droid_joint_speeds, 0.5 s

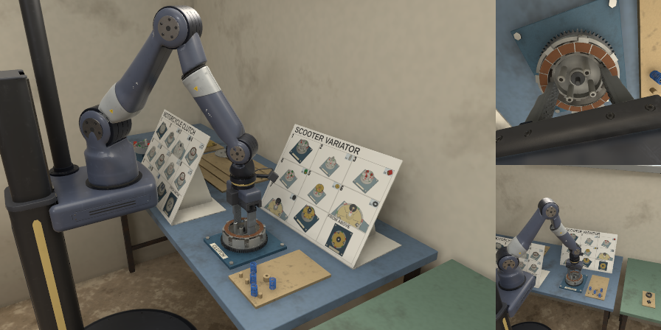R joints 49 49 98 0 33 -50, 327 -313 67, 0 0 -100, 0 -100 0, 65. Torso joints 574. Base. Camera -159 -1182 639, 47 80 -37, 86 -51 -2

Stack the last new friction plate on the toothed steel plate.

[0.00, 0.02, 0.00, 0.00, -0.02, 0.00, 0.37, 0.000, 0.000, 0.000, 0.000]
